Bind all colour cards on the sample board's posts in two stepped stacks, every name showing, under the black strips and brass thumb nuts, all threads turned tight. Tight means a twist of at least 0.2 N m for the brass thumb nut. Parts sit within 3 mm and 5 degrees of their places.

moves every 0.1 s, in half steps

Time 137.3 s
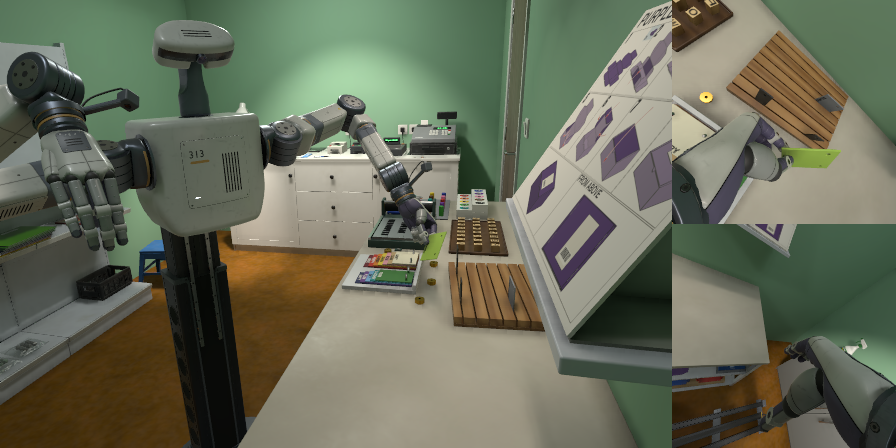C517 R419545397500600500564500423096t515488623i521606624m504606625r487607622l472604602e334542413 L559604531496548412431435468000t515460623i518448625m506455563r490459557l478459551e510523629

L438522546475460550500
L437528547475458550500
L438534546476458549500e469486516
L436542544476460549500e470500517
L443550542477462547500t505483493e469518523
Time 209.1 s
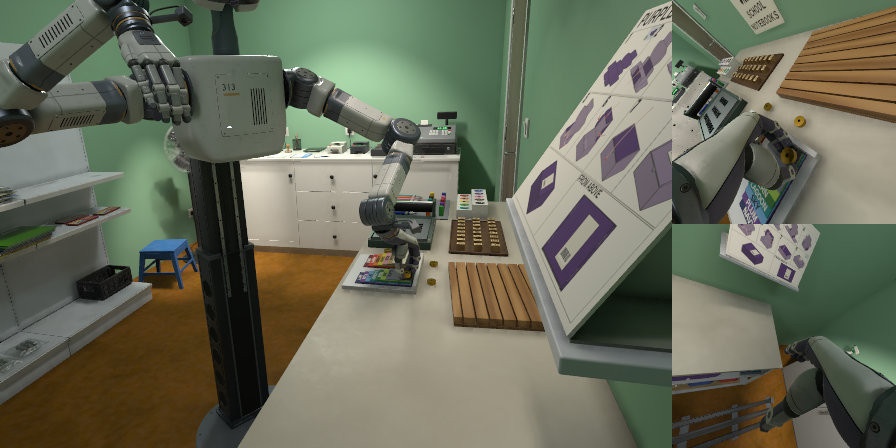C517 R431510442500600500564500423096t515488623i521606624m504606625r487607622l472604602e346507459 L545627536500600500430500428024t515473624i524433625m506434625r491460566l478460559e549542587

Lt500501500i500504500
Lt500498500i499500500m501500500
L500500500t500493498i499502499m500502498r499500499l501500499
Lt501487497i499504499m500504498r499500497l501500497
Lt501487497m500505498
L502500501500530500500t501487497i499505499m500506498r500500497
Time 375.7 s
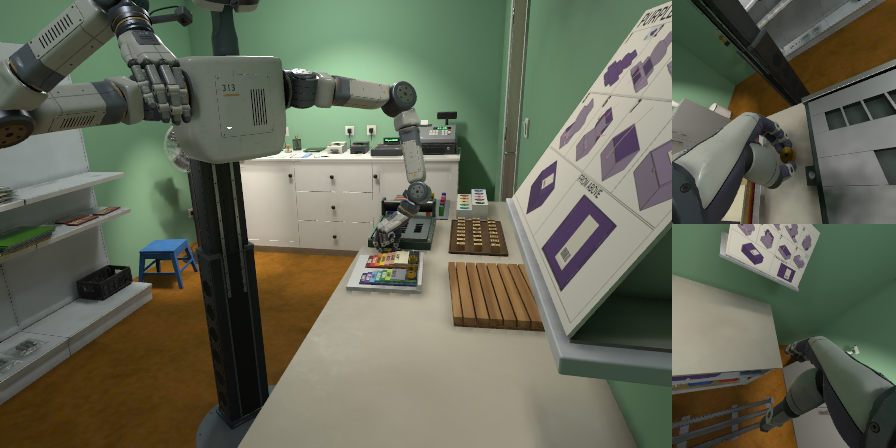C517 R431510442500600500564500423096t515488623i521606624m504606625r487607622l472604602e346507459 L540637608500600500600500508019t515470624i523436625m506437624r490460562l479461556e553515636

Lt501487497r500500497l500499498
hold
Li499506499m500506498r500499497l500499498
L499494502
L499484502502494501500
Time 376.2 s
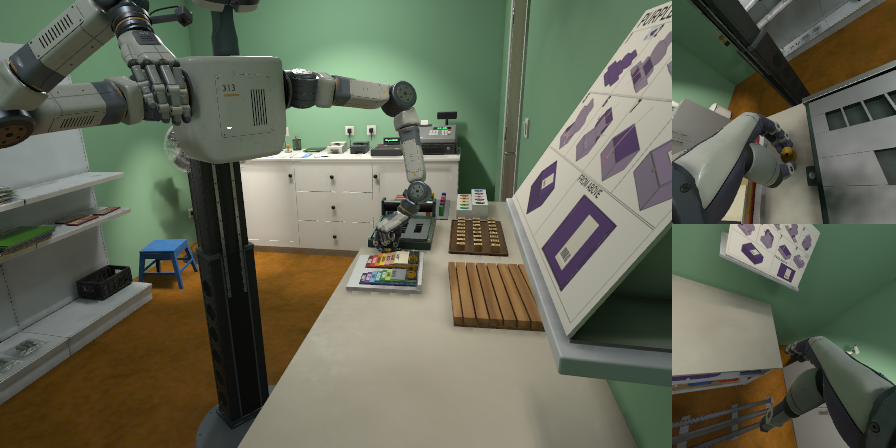C517 R431510442500600500564500423096t515488623i521606624m504606625r487607622l472604602e346507459 L540636608500600500600500509018t515470624i524437625m506436625r490459558l478459553e553515636

L500478500502458501500r500499499l500499498
L500474500500416500500
L501468503500394500500
L501462503500390500500r499499499
L500458500498388499500
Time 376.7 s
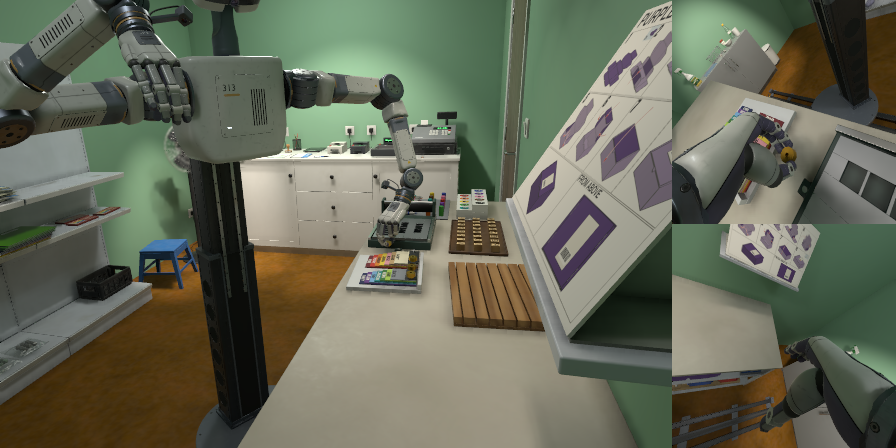C517 R431510442500600500564500423096t515488623i521606624m504606625r487607622l472604602e346507459 L540628608499600501566500575018t515470624i524437625m506436625r490458556l478458551e545509653

L500458500498388499500
L507460493498388499500
L510466488500396500500
L508478488500428500500
L504488493500462500500
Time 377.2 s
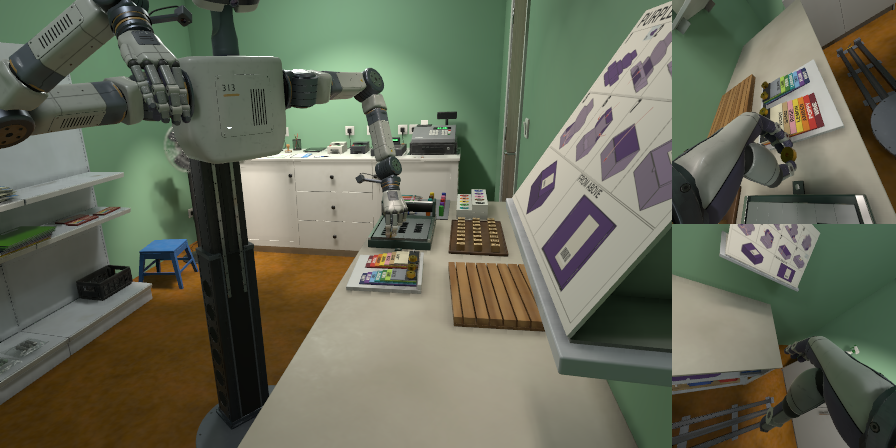C517 R431510442500600500564500423096t515488623i521606624m504606625r487607622l472604602e346507459 L542620606500600500491500600018t515470624i524437625m506436625r490458556l478458551e530503670

L503494495500478500500
L503496495500482500500
L503494495498484499500
L505494496498484499500
L501496498500484500500
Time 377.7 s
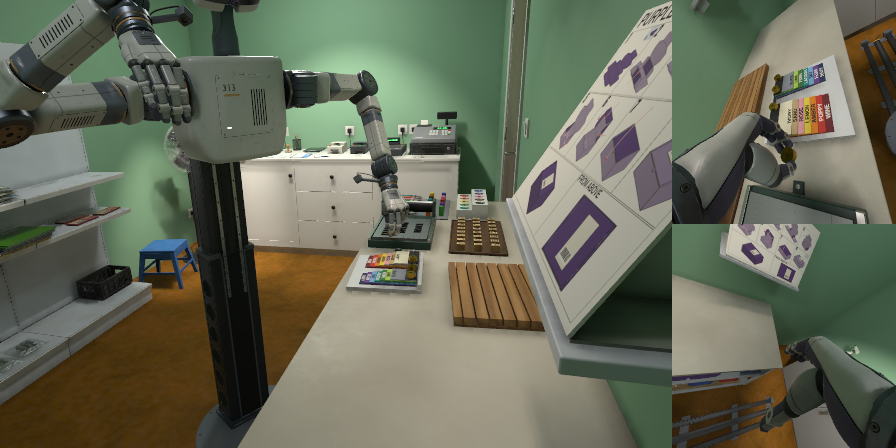C517 R431510442500600500564500423096t515488623i521606624m504606625r487607622l472604602e346507459 L543619605500600500475500597018t515470624i524437625m506436625r490458556l478458551e524504674

L502496497502484501500e491504506
L503494495500482500500e500498500
L506494494498482499500
L504494493498480499500
L503494492498480499500
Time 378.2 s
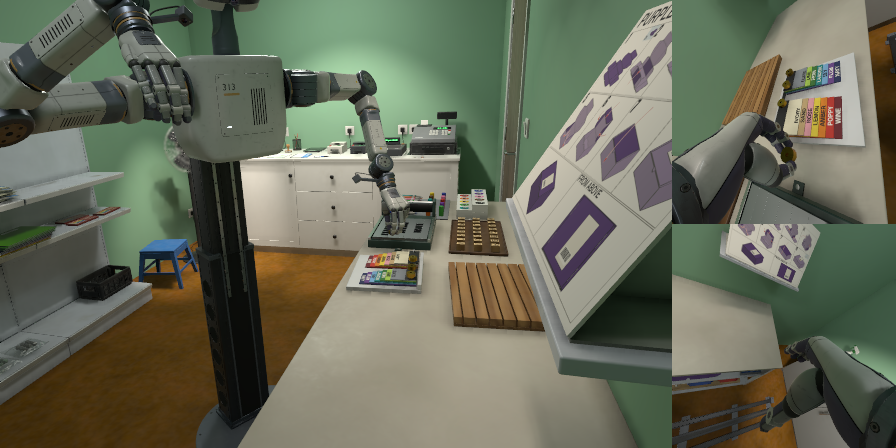C517 R431510442500600500564500423096t515488623i521606624m504606625r487607622l472604602e346507459 L544618604500600500460500592018t515470624i524437626m506436625r490458556l478458551e523504674

L506494490500466500500
L517490477500432500500e531500477
L526488467500404500500e573500442
L531492458500392500500e604508408
L534498455500390500500e603524388
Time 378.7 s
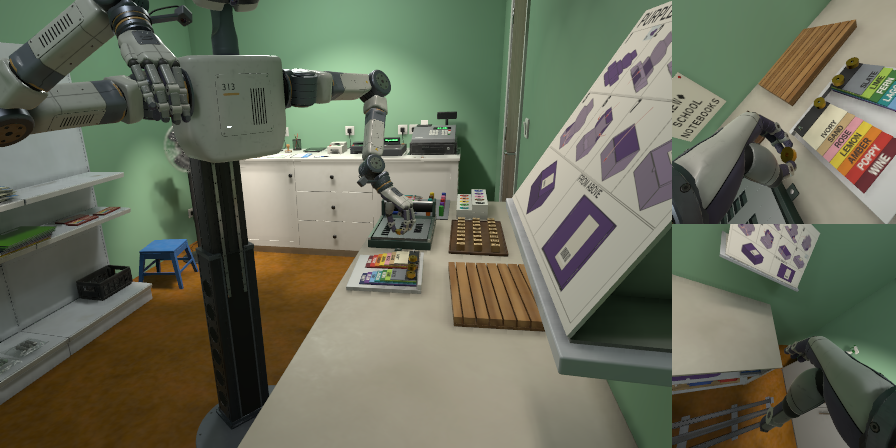C517 R431510442500600500564500423096t515488623i521606624m504606625r487607622l472604602e346506459 L549616597500600499410500544018t515470624i524437625m506436625r490458556l478458551e535504664

L533502452502390501500
L529504455502390501500e567554391
L525506457503390499500
L521510464502384501500
L522508462500386500500
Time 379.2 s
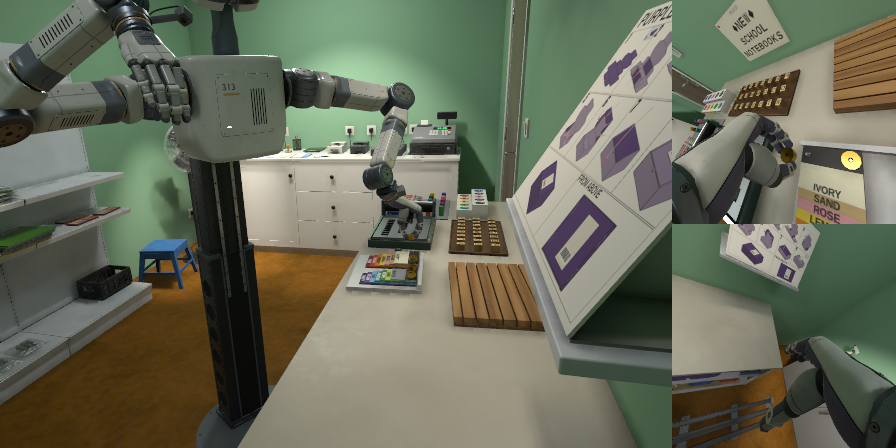C517 R431510442500600500564500423096t515488623i521606624m504606625r487607622l472604602e346507459 L556617587500600499409500459018t515470624i524437626m506436625r490458556l478458551e552516638

L519508470502402501500e522530421
L509508482502430501500e514516445
L504506493500452500500e506512468
L500506500500460500500
L500506500500462500500
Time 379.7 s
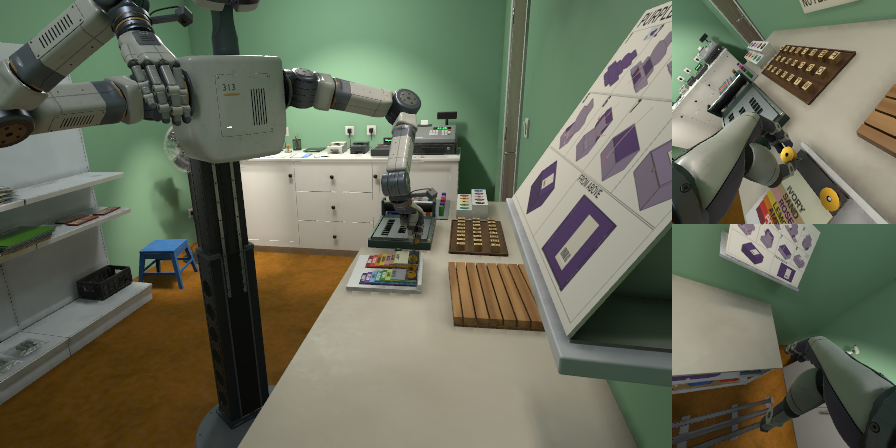C517 R431510442500600500564500423096t515488623i521606624m504606625r487607622l472604602e346507459 L558619584500600500452500412018t515470624i524437626m506436625r490458556l478458551e555522625

L501508498500464500500e494524498
L501512498500474500500e488532507
L502516501m500507497r500499499e491524506
L502516501500496500500e497514498
L500512500
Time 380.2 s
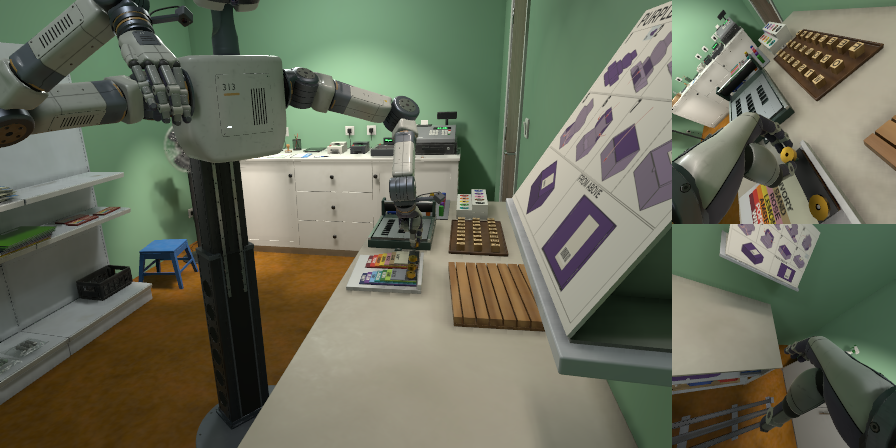C517 R431510442500600500564500423096t515488623i521606624m504606625r487607622l472604602e346507459 L559623584500600500466500406018t515470624i524437625m506437625r490457556l478458551e554527625

L500508500
L500506500
hold
hold
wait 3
L498500499
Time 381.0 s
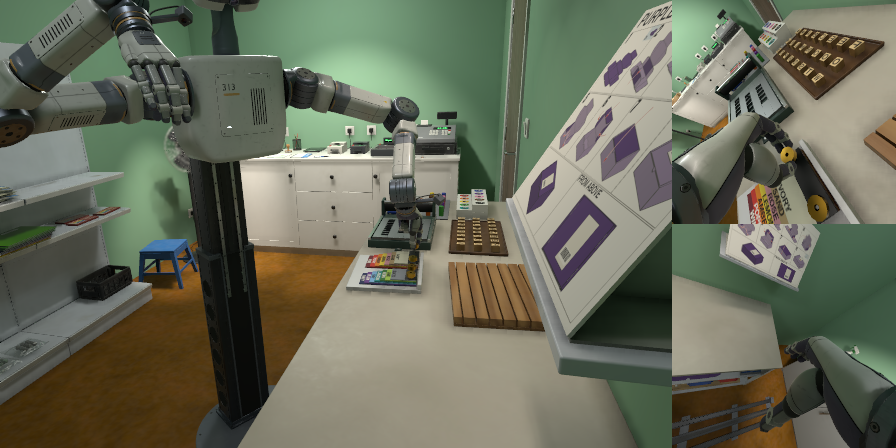C517 R431510442500600500564500423096t515488623i521606624m504606625r487607622l472604602e346507459 L559624584500600500466500406018t515470624i524437625m506437625r490457556l478458551e554528625

L497500501
hold
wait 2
L498502499
Le496510502
L497504498
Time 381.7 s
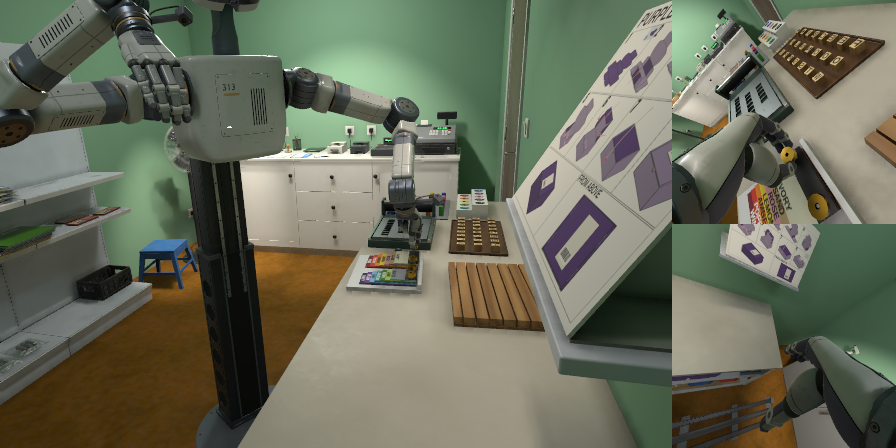C517 R431510442500600500564500423096t515488623i521606624m504606625r487607622l472604602e346507459 L558624583500600500466500406018t515470624i524437625m506437625r490457556l478458551e553528625

L498506499
L500508500
L500508500
hold
hold
